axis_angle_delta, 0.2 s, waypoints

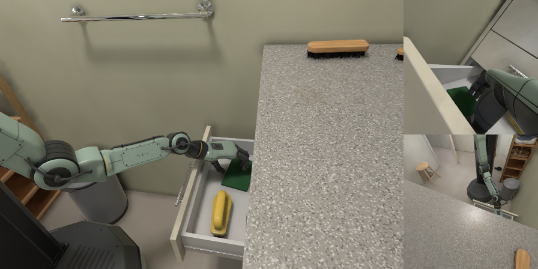R 590 436 512, 26 13 -96, 87 40 29, 60, tips 19 16 149, 27 96 150, 5 95 150, -16 96 146. Camera 688 -217 1231, -22 73 -64, 97 22 -9

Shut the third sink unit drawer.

position: -0.3 0.0 3.5; rotation: 0.24 -0.86 -0.45 1.1; gripper: 6.1; thumb: 0.0 0.0 0.0; middle: -0.1 0.0 0.0; ring: 0.0 0.0 0.0
